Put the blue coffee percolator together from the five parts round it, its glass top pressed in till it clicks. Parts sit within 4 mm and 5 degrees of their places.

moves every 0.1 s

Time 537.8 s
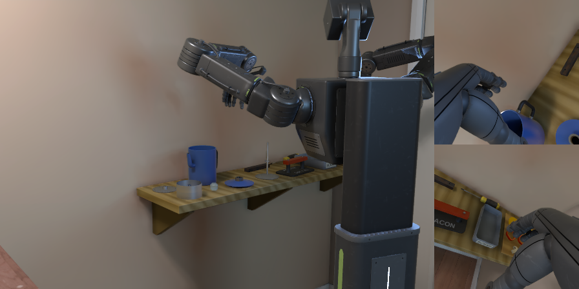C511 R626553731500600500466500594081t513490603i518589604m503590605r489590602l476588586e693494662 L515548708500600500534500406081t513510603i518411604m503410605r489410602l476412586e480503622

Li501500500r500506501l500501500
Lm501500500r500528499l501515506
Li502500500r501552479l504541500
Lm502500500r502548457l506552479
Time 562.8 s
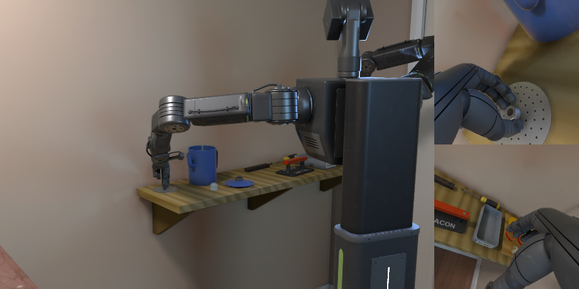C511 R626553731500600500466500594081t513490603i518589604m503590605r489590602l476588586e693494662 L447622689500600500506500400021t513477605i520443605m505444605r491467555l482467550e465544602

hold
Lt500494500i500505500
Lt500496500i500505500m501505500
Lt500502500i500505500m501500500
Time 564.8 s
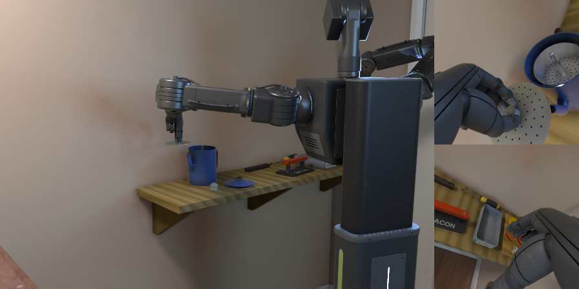C511 R626553731500600500466500594081t513490603i518589604m503590605r489590602l476588586e693494662 L461578700500600500506500400009t513472604i520451605m505449605r492464549l482465545e465530601

L548494535t499495498i500502499m500504498l501500500e509488536
L547503534r500501501
L540507529
L531508522t500494499i499501500
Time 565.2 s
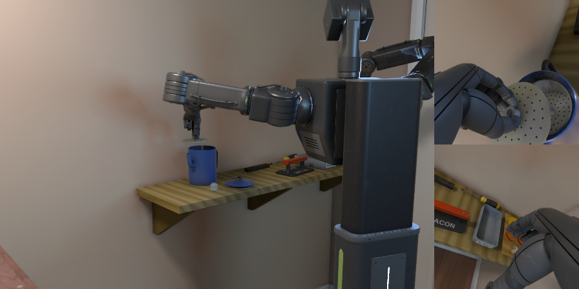C511 R626553731500600500466500594081t513490603i518589604m503590605r489590602l476588586e693494662 L477579712500600499506499400009t512472604i520451605m505449605r492465550l482466545e469526614

L523507515
L514505508
L507502503
hold
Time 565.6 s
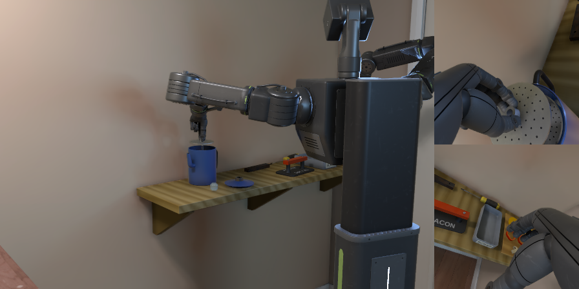C511 R626553731500600500466500594081t513490603i518589604m503590605r489590602l476588586e693494662 L482581716500600500506500400010t512472605i520451605m505449605r492465550l482466545e470527619

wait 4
L500500499
L499500498
hold
hold
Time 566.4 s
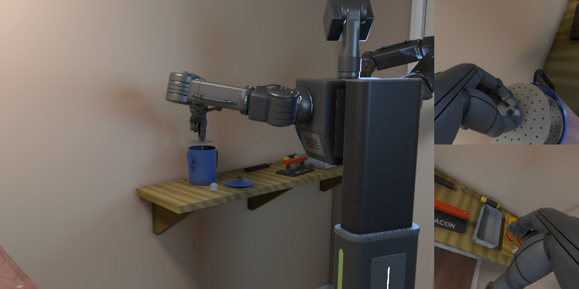C511 R626553731500600500466500594081t513490603i518589604m503590605r489590602l476588586e693494662 L481581715500600500506500400010t512472605i520451605m505449605r492465550l482466545e470527618

hold
L501499499
L501500499
L502503500500500499500
L502507500
L502510499
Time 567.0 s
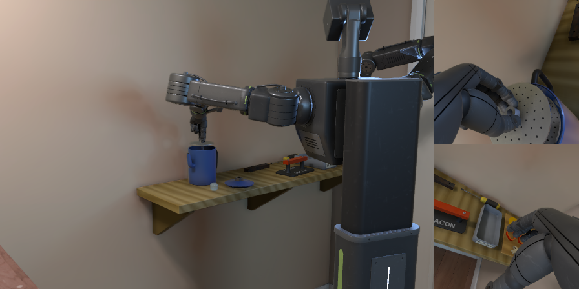C511 R626553731500600500466500594081t513490603i518589604m503590605r489590602l476588586e693494662 L482583716501600500506500400010t512472605i520451605m505449605r492465550l482466545e470527619

L501511499
L501514499
L500517499
L500517499
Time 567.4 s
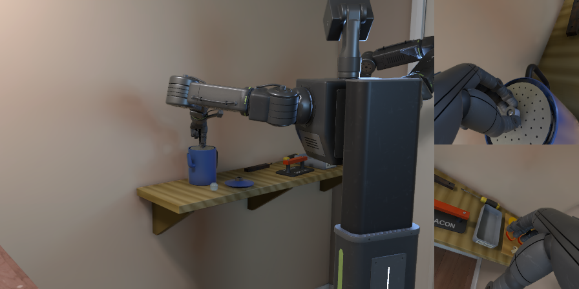C511 R626553731500600500466500594081t513490603i518589604m503590605r489590602l476588586e693494662 L482588716501600500506500400010t512472605i520451605m505449605r492465550l482466545e470529619

L500513499
hold
hold
hold
hold
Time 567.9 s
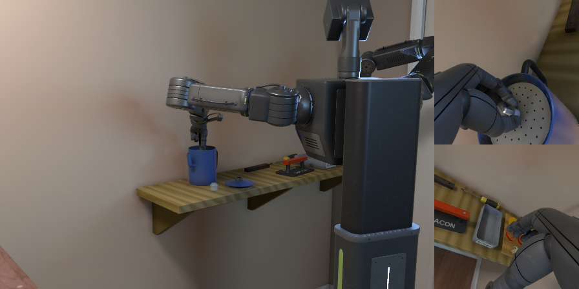C511 R626553731500600500466500594081t513490603i518589604m503590605r489590602l476588586e693494662 L482591716501600500506500400010t512472605i520451605m505449605r492465550l482466545e470531620

L500500499t500497499i500501500m500502499
Lt500499500i500501500m500501500
Lt500501500i500499500m500499500
L501499499t500502500i500498500m500498500
L501495499t500502500i500497500m500497500
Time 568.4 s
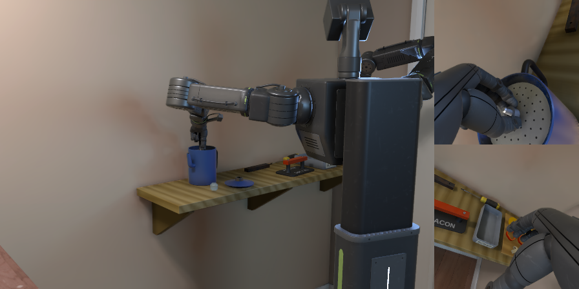C511 R626553731500600500466500594081t513490603i518589604m503590605r489590602l476588586e693494662 L482591716501600500506500400012t512474605i520450605m505447605r492465550l482466545e470531620

L501490499t500503500i500496500m500497500e501493501
L504481498t500508500i500491500m500492500r500500502l500500501
L510475496t500511500i500488500m500489500r500501504l500501503
L523475492m500492500l500501503
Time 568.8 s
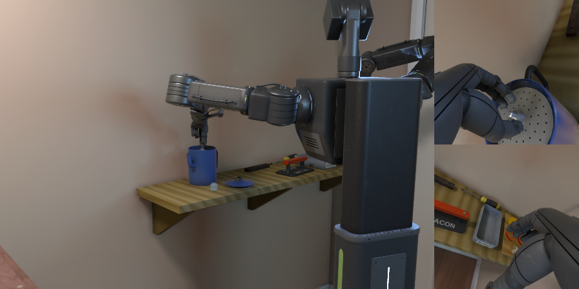C511 R626553731500600500466500594081t513490603i518589604m503590605r489590602l476588586e693494662 L483586715501600500506500400028t512481605i520441605m505440605r492466551l482466546e470528619

L537480489r500501503l500501503
L547493487
L552506486r500500502
L551519485l500500501e505501512
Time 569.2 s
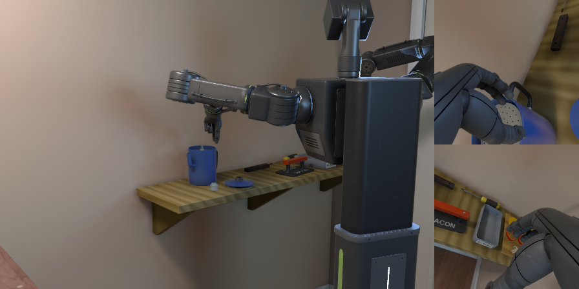C511 R626553731500600500466500594081t513490603i518589604m503590605r489590602l476588586e693494662 L498582711501600500506500400037t512486605i520436605m505436605r492467555l482467549e471526619

L548528486500500500500e506504515
L542537488
L535544490
L525547492
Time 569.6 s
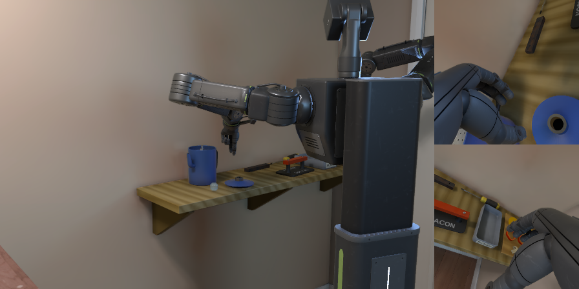C511 R626553731500600500466500594081t513490603i518589604m503590605r489590602l476588586e693494662 L513594707500600500507500400038t512486605i520436605m505436605r492466555l482467550e473529624

L517546494
L509539496
L504531497e503515508
L502518498
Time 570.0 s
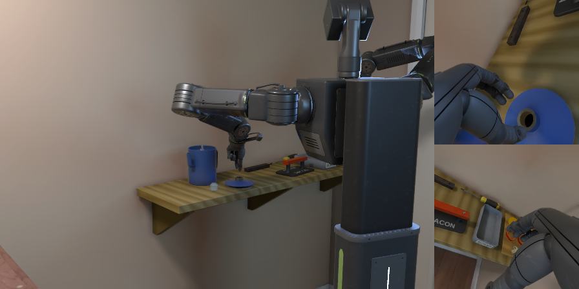C511 R626553731500600500466500594081t513490603i518589604m503590605r489590602l476588586e693494662 L518609706501600500506500400038t512486605i520436605m505436605r492466555l482467550e474537628

L500508498
hold
hold
hold
L500508499
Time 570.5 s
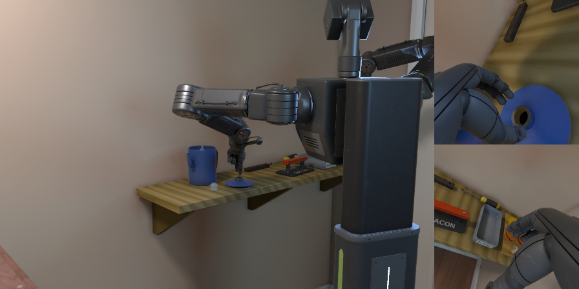C511 R626553731500600500466500594081t513490603i518589604m503590605r489590602l476588586e693494662 L518611706501600500506500400038t512486605i520436605m505436605r492466555l482467550e474537629

L500516499
L500519499
L500515499500500501500
L500509499
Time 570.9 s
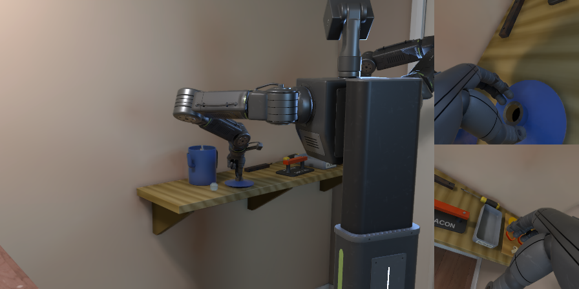C511 R626553731500600500466500594081t513490603i518589604m503590605r489590602l476588586e693494662 L518617706500600500506500400038t512486605i520436605m505436605r492466555l482467550e475541630

hold
hold
hold
Lt501496500i500503500m500503500
Lt501493500i500505500m500505500
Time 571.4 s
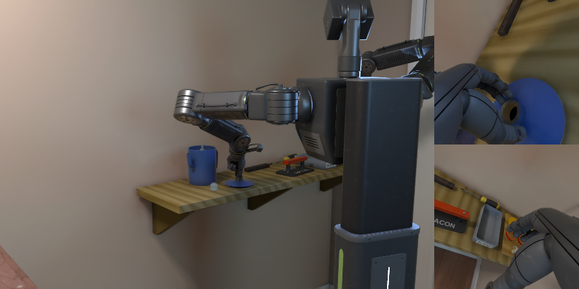C511 R626553731500600500466500594081t513490603i518589604m503590605r489590602l476588586e693494662 L518618706500600500507500400037t512486605i520436605m505436605r492466555l482467550e475541630

Li500505500m500505500
Lt500494500i500505500m500505500
Lt500499500i500505500m500503500
Lt500498499i500501499m500501499
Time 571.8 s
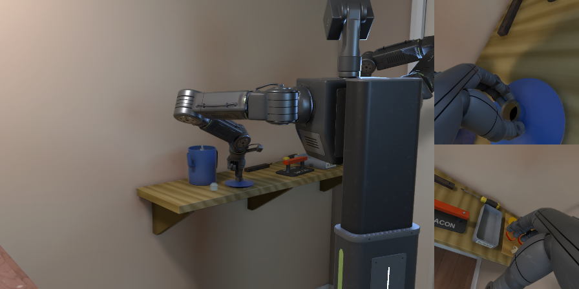C511 R626553731500600500466500594081t513490603i518589604m503590605r489590602l476588586e693494662 L518618706500600500507500400027t513481605i520442606m505441606r492466555l482467550e475541630

Lt500493498i500502499m500503499r500500499
Lt501487497i500503499m500504498r500500498l501500498
L500498499t501486497i499505499m500506498r500500497
L500492499i499506499
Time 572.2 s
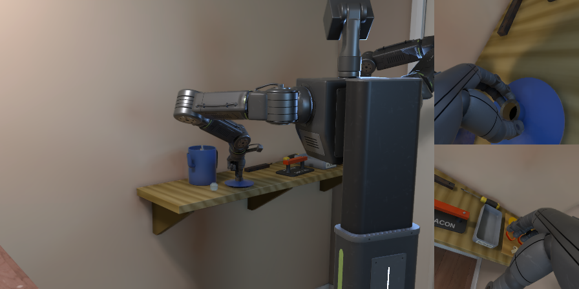C511 R626553731500600500466500594081t513490603i518589604m503590605r489590602l476588586e693494662 L518618706500600500507500400025t513479604i520442605m505441605r492466554l482467548e475541630

L499483499r500500498l500500498
L497470500r500500498
L496459500r500500498l500500498e497476494
L494447501e496469491
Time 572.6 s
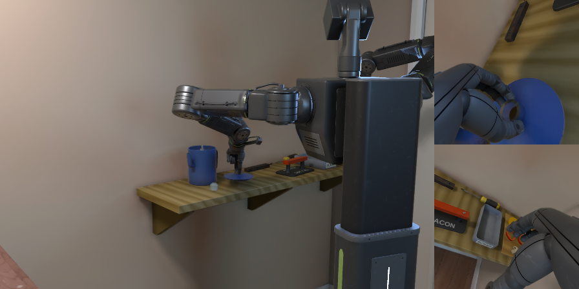C511 R626553731500600500466500594081t513490603i518589604m503590605r489590602l476588586e693494662 L517609706500600500507500400025t513479605i520442605m505441605r492467551l482467546e474537628

L492438501r500500498l501499498e496466488
L492433501e497467487
L490432501e497470485
L482435504r500499498l500500499e498473485
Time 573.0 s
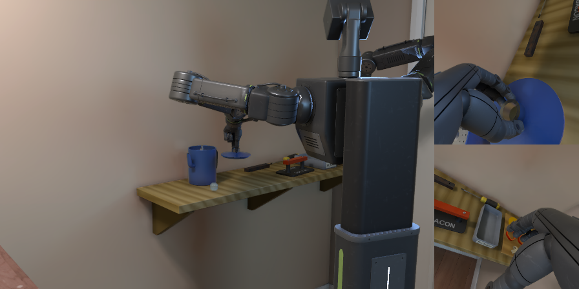C511 R626553731500600500466500594081t513490603i518589604m503590605r489590602l476588586e693494662 L514587707500600500507500400025t513479605i520442605m505441605r492467549l483466544e473525623

L472442506
L458459510
L447479513
L443500514r499499499l500499499
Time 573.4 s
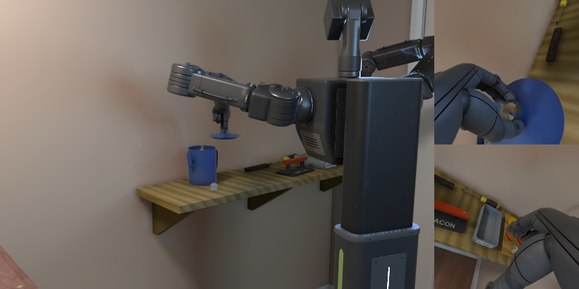C511 R626553731500600500466500594081t513490603i518589604m503590605r489590602l476588586e693494662 L501571711500600499506499400025t513479605i520442605m505441605r492466548l482466544e471521618

L447513513
L457518509
L467517507e500508504
L479512504
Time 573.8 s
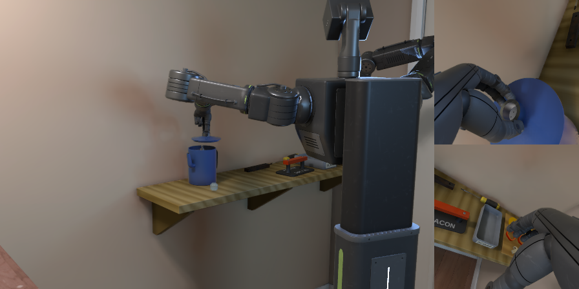C511 R626553731500600500466500594081t513490603i518589604m503590605r489590602l476588586e693494662 L484576715500600499506499400025t513479605i520442605m505441605r491465547l482465543e470525618

L489507501
hold
hold
hold
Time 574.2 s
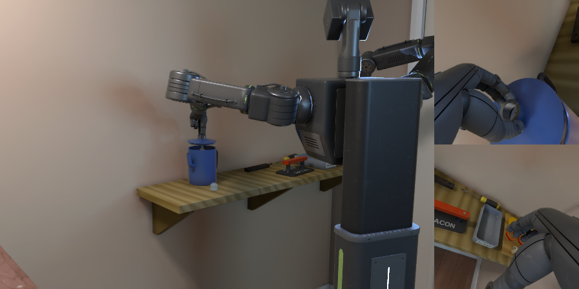C511 R626553731500600500466500594081t513490603i518589604m503590605r489590602l476588586e693494662 L481578715500600500506500400025t513479605i520442605m505441605r491465547l482465543e470525618

L500503499501500500500
L500507499
L500511499501500499500
L500511499
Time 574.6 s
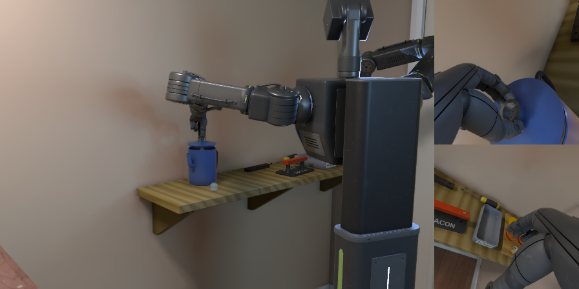C511 R626553731500600500466500594081t513490603i518589604m503590605r489590602l476588586e693494662 L481581716500600501506501400025t513479605i520442605m505441605r491465547l482465543e470526618

L500510498
L501509498
L501508499
L501508499
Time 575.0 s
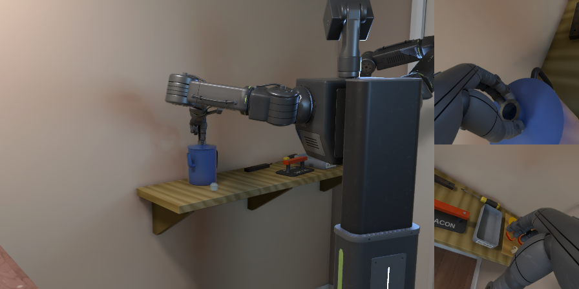C511 R626553731500600500466500594081t513490603i518589604m503590605r489590602l476588586e693494662 L481584715501600501506501400025t513479605i520442605m505441605r491465547l482465543e470528618

L500508499
L500509499
hold
hold
